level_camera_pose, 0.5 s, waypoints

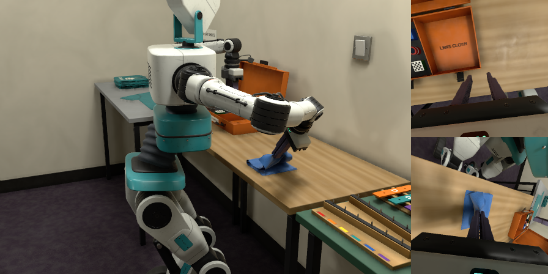R 247 508 1410, -27 76 58, -32 -65 69, 3. L 113 435 1851, 0 100 0, 38 0 -93, 44. Base. Camera 576, 0 30 95, 100 1 0
R562627603473576558468435569003 L528609713500600500538500407044 B500500500

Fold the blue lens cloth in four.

R565637596471571564470430564000
